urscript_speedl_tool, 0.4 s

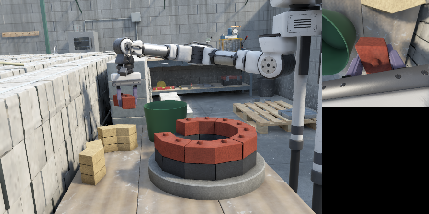R -145 233 1160, 0 100 0, -96 0 -27, 50. Base. Camera 389, -1 22 98, 100 5 0

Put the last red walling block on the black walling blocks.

speedl(in_tool([0.245, -0.063, -0.028, -0.02, 0.01, -1.83]), a=5)
rq_move(169)
set_base([0.000, 0.000, 0.000])
